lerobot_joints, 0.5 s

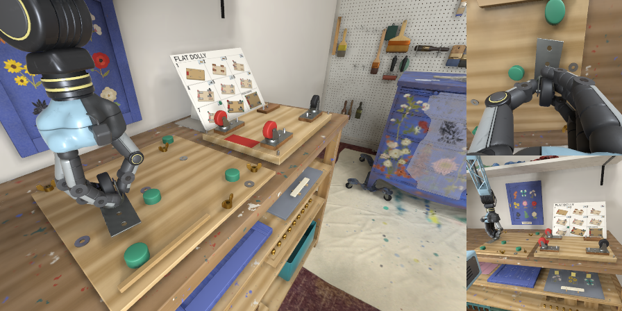R joints 1 39 12 102 -10 39 -54, 726 122 75, 1 -1 -100, 34 94 0, 24, tips 0 -22 175, 30 2 174, 0 25 178, -30 13 178. Torso joints 498. Base. Camera 357 304 321, 42 -77 -48, -89 -46 -4
{"j1.pos": 1.1, "j2.pos": 39.1, "j3.pos": 12.0, "j4.pos": 102.2, "j5.pos": -10.2, "j6.pos": 39.0, "j7.pos": -54.0, "grip.pos": 15, "thumb_x.pos": 0.0, "thumb_y.pos": -22.1, "thumb_z.pos": 175.1, "index_x.pos": 30.3, "index_y.pos": 1.8, "index_z.pos": 174.3, "middle_x.pos": 0.0, "middle_y.pos": 24.7, "middle_z.pos": 178.4, "ring_x.pos": -30.3, "ring_y.pos": 13.3, "ring_z.pos": 177.5, "t1.pos": 497.7, "forward.pos": 0.0, "left.pos": 0.0, "turn_left.pos": 0.0}

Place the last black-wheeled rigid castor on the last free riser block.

{"j1.pos": 9.1, "j2.pos": 30.8, "j3.pos": 10.5, "j4.pos": 103.3, "j5.pos": -5.7, "j6.pos": 45.8, "j7.pos": -55.4, "grip.pos": 6, "thumb_x.pos": 0.0, "thumb_y.pos": -5.0, "thumb_z.pos": 168.2, "index_x.pos": 30.3, "index_y.pos": 0.7, "index_z.pos": 173.8, "middle_x.pos": 0.0, "middle_y.pos": 9.6, "middle_z.pos": 173.4, "ring_x.pos": -30.3, "ring_y.pos": 3.3, "ring_z.pos": 173.7, "t1.pos": 497.7, "forward.pos": 0.0, "left.pos": 0.0, "turn_left.pos": 0.0}
